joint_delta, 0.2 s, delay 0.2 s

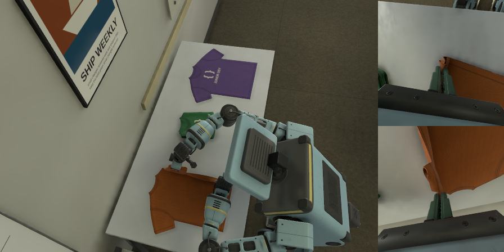R joints 141 14 -97 72 -92 80 -118, 674 -64 122, 34 0 -94, 6 100 2, 4. L joints 124 23 -86 123 87 -69 95, 382 -41 46, -3 -42 -91, 8 90 -43, 5. Torso joints 248. Base. Camera 302 623 1638, 19 -52 -83, -98 -19 -10

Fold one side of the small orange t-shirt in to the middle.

R475452485487459464545501 L488527495515492504487502 B500500500
